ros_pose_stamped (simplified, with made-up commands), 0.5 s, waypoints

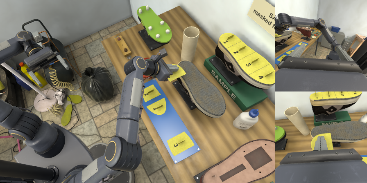R 717 -161 219, 74 -26 -62, -33 -94 1, 1. L 319 138 347, -8 -99 -13, -99 6 11, 110. Camera 324 -452 941, 24 41 -88, 70 -70 -13
right_pose: {position: {x: 0.7174, y: -0.1611, z: 0.2189}, orientation: {x: 0.887, y: -0.151, z: 0.429, w: 0.076}}
right_gripper: {position: 0.0006}
left_pose: {position: {x: 0.3189, y: 0.1377, z: 0.3466}, orientation: {x: 0.540, y: -0.522, z: 0.420, w: 0.509}}
left_gripper: {position: 0.1100}

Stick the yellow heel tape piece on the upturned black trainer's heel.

right_pose: {position: {x: 0.7532, y: -0.1573, z: 0.2175}, orientation: {x: 0.885, y: -0.149, z: 0.435, w: 0.075}}
right_gripper: {position: 0.0002}
left_pose: {position: {x: 0.3187, y: 0.1381, z: 0.3465}, orientation: {x: 0.539, y: -0.523, z: 0.420, w: 0.509}}
